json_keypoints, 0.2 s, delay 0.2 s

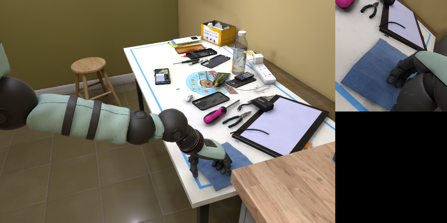R 456 -5 15, -3 -2 -100, 99 15 -3, 54, tips 15 11 124, 23 79 125, 5 82 125, -14 83 122, -36 84 110. Camera 229 -483 586, 20 80 -57, 96 -29 -6
{"arm": {"points": [458.8, -2.8, 134.8, 419.1, -10.5, 15.9, 492.4, 0.7, 13.9], "thumb": [15.2, 11.1, 124.4], "index": [23.4, 79.0, 124.7], "middle": [5.0, 81.6, 124.6], "ring": [-14.0, 83.2, 121.8], "little": [-35.7, 83.6, 109.6]}}

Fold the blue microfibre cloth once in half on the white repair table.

{"arm": {"points": [448.0, 1.5, 130.7, 402.5, -6.4, 13.0, 481.3, 3.6, 8.7], "thumb": [15.3, 11.3, 124.4], "index": [24.5, 87.6, 125.6], "middle": [5.0, 83.1, 125.3], "ring": [-14.5, 83.9, 121.8], "little": [-35.4, 83.4, 108.9]}}
